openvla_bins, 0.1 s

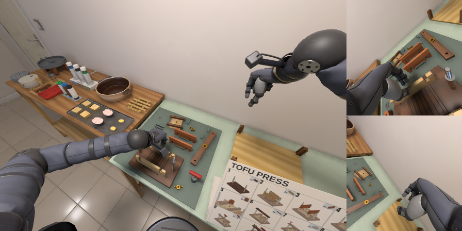R 266 -59 458, 0 69 72, 10 -72 69, 17, tips 15 24 124, 15 69 125, 6 43 74, -10 40 66, -22 39 60. L -64 154 667, -2 67 74, -50 64 -59, 12, tips 15 -32 125, 24 -60 125, 7 -58 126, -10 -43 56, -22 -42 51. Base. Camera 1514, 0 -69 -72

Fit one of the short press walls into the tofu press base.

128 128 128 128 128 128 43 128 128 128 128 128 128 128 128 128 128 128 128 128 128 128 142 122 131 132 121 133 72 128 128 128 128 128 128 128 128 128 128 128 130 128 129 129 128 128 128
